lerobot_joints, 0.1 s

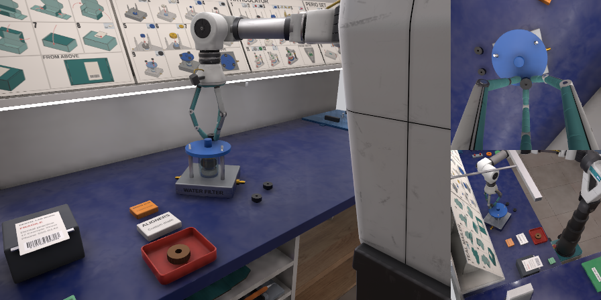R joints 85 36 -84 65 -95 91 -148, 651 -210 141, 0 0 -100, 100 -8 0, 24, tips 0 -19 200, 16 9 200, -15 9 200. Torso joints 452. Base. Camera -56 272 408, 75 -56 -35, -60 -80 -2
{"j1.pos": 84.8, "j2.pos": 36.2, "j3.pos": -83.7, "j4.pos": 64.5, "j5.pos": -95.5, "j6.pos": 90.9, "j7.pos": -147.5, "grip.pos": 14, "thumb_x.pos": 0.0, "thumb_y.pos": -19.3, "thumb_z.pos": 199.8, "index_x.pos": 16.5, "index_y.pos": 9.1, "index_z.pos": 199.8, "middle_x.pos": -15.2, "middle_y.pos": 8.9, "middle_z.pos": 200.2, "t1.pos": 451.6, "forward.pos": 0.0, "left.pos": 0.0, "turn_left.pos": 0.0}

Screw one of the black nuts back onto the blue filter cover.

{"j1.pos": 84.9, "j2.pos": 36.2, "j3.pos": -84.0, "j4.pos": 64.5, "j5.pos": -95.2, "j6.pos": 90.7, "j7.pos": -132.5, "grip.pos": 4, "thumb_x.pos": 0.0, "thumb_y.pos": -9.3, "thumb_z.pos": 196.8, "index_x.pos": 6.5, "index_y.pos": 4.1, "index_z.pos": 195.8, "middle_x.pos": -5.2, "middle_y.pos": 2.9, "middle_z.pos": 196.2, "t1.pos": 451.7, "forward.pos": 0.0, "left.pos": 0.1, "turn_left.pos": 0.0}
